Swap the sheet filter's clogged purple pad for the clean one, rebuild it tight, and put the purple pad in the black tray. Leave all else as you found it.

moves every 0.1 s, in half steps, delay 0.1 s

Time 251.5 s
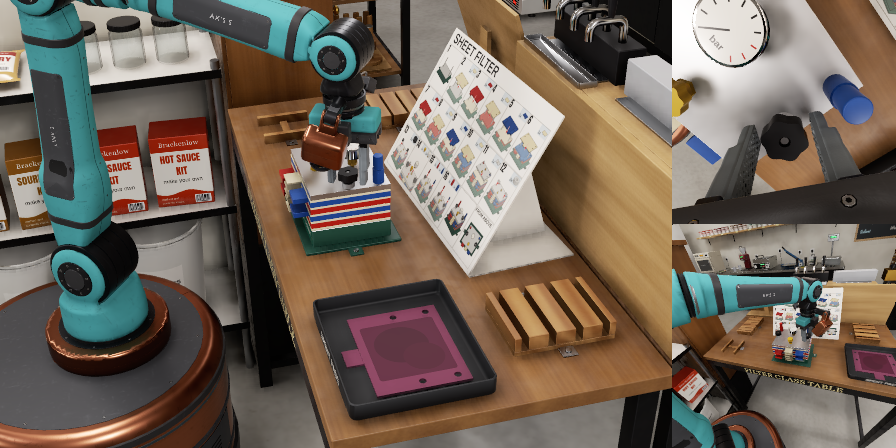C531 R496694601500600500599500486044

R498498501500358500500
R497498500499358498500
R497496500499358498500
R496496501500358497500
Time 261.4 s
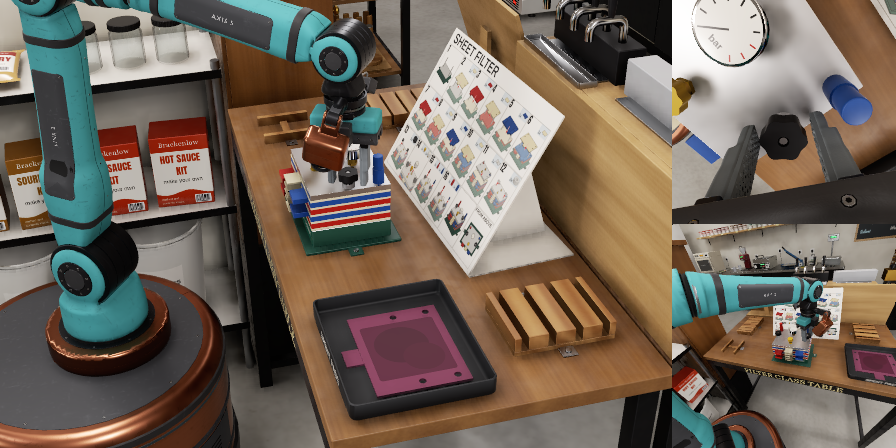C531 R496694601499600501599501486044

R498496501500454500460
R498496501500484500460
R498498501500496500462
hold
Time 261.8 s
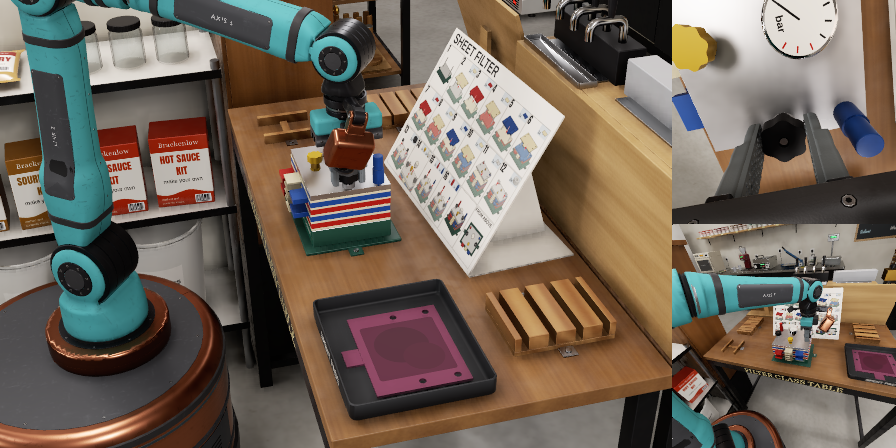C531 R496694601499600500597501523034

R497498500500504500500
R497498500500520500500
R497498500500538500500
R497498500500554500500
R497498500500560500500
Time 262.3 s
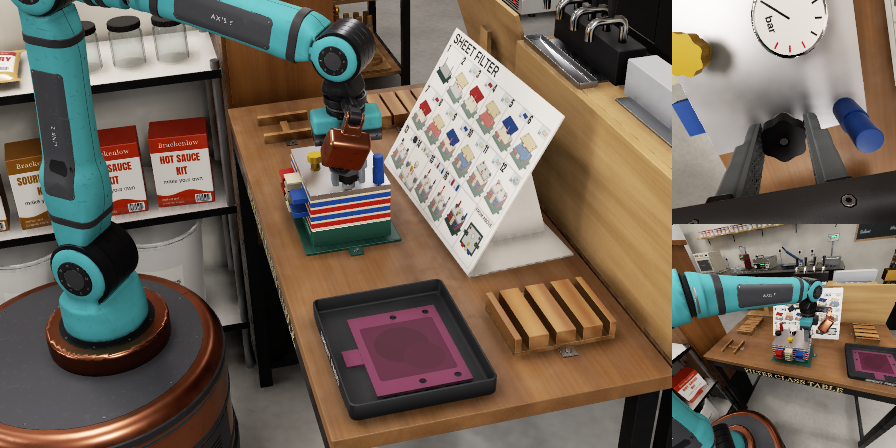C531 R496694601500600500599500513033

R497498500500562500500
R497498500500560500500
R497498500500544500500
R497496500500526500517
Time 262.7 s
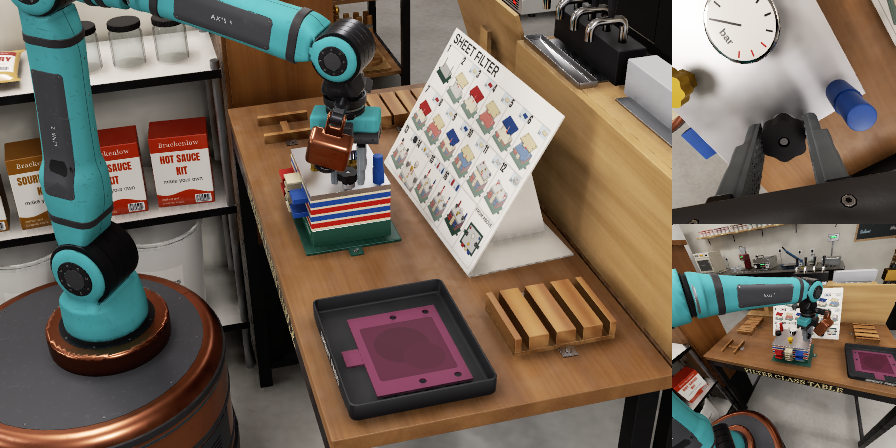C531 R496694601500600500598500481033

hold
R497496503
hold
hold
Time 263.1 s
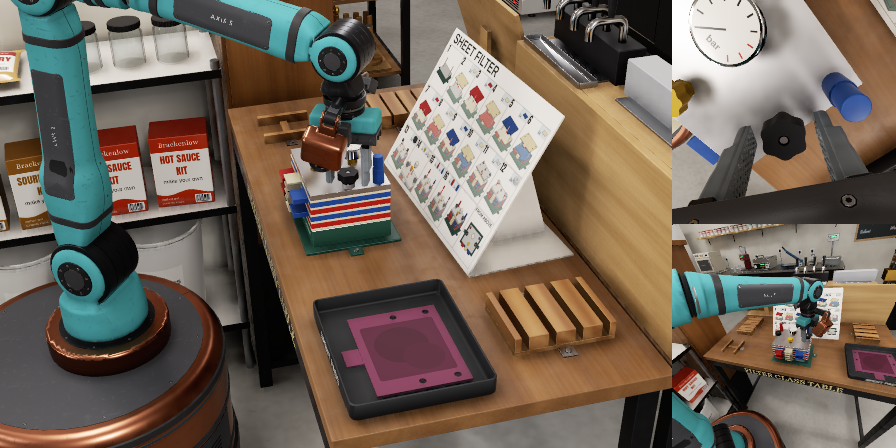C531 R496694601500600501597501474050

hold
R497494500
R497476500
R497454500499498498500
R492424499499488498500
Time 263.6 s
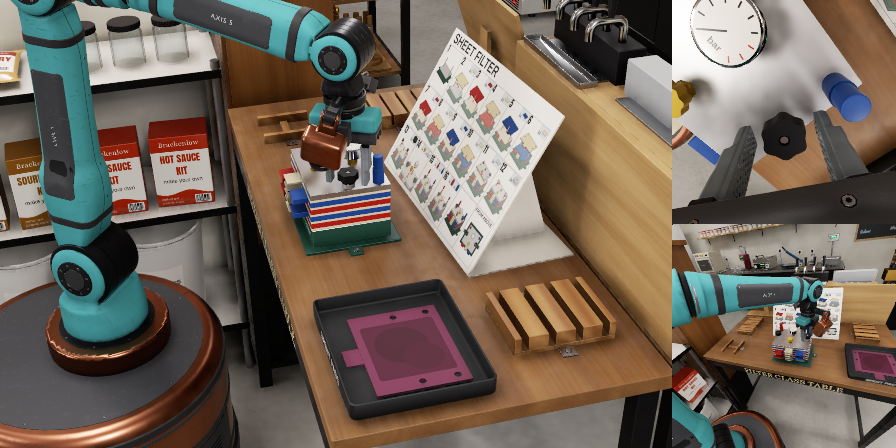C531 R496693601500600500596501474050

R485406495500476500520
R475408490500458500500
R468424485500442500500
R463442485498430501500
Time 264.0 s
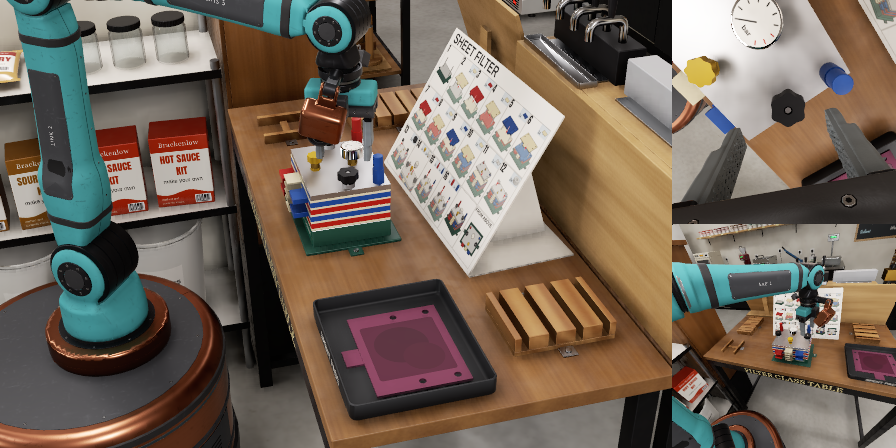C531 R494680600500600500599500485070

R460454482498426501500
R460464482500426500500
R462468480500426500500
R460470482499426498500
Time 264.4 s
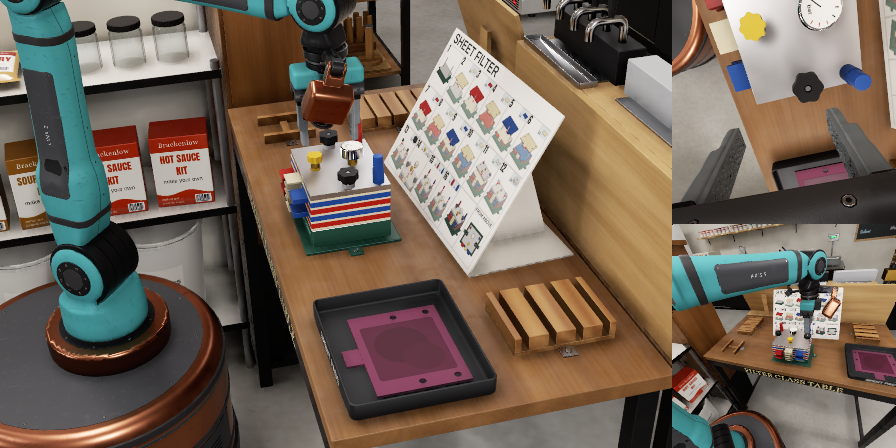C531 R488672597499600500597501525070

R460470482499426498500
R461472483499430498500
R466474485500436500500
R473480487500450500500
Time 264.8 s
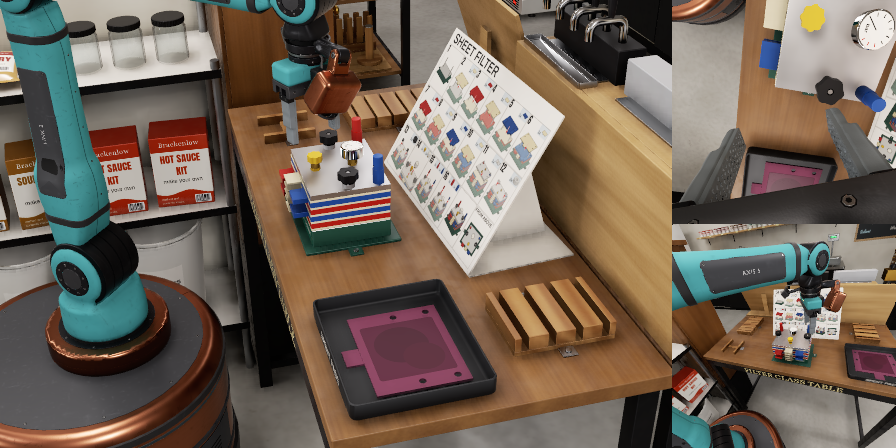C531 R482667594500600499578500563070

R479484492500464500500
R489490496500480500500
hold
R496496501
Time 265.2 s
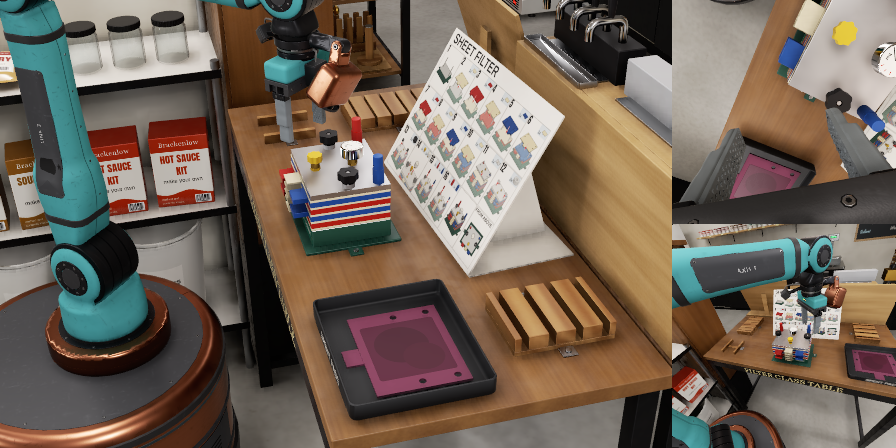C531 R479665592500600500561500580070

hold
hold
hold
hold
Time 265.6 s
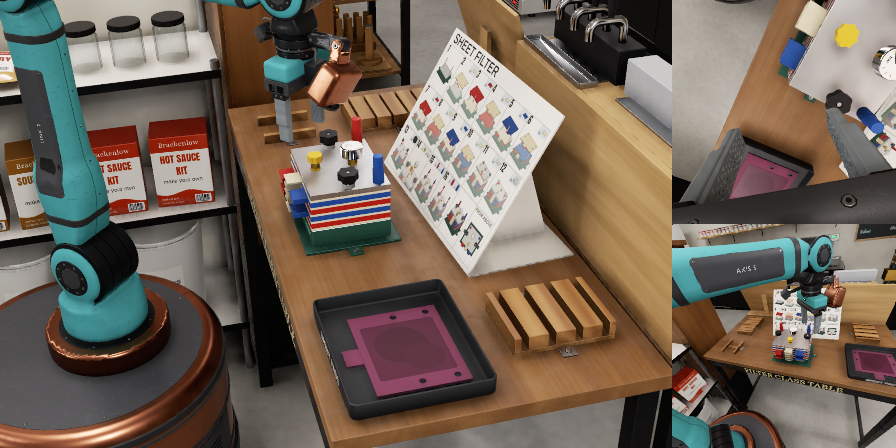C531 R479665592500600500560500580070

hold
hold
hold
hold
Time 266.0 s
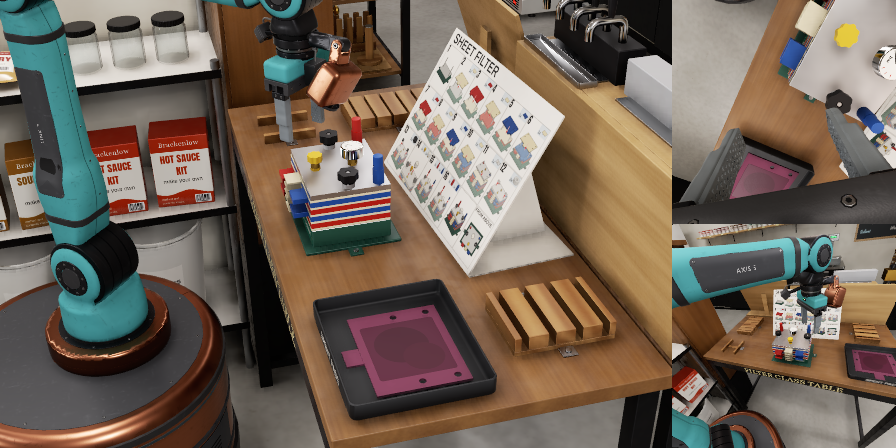C531 R479665592500600500560500580070

done
